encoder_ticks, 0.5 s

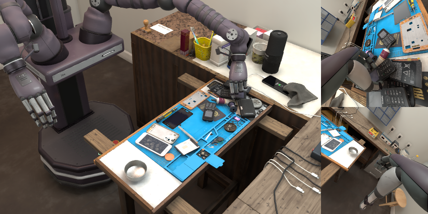R joints 13 3 -2 113 -16 23 -10, 537 -417 249, 0 0 -100, 100 0 0, 114, tips 15 -24 137, 21 109 141, 4 109 141, -13 110 136, -28 111 118. L joints 22 68 25 39 -12 54 -76, 789 345 32, 10 11 -99, -53 85 4, 28, tips 15 -10 140, 15 -71 141, 7 -35 79, -9 -32 70, -22 -32 62. Torso joints 487. Camera 1359 -701 933, -54 54 -65, 71 70 -1
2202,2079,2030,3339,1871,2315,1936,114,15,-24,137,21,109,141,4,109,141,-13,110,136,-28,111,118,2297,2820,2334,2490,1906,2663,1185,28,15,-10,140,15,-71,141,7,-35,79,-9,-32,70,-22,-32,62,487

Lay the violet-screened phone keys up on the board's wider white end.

2202,2079,2029,3340,1871,2315,1936,114,15,-24,137,21,109,141,4,109,141,-13,110,136,-28,111,118,2292,2795,2332,2500,1909,2676,1197,11,15,-25,138,16,-57,137,7,-35,71,-9,-33,63,-22,-33,57,487
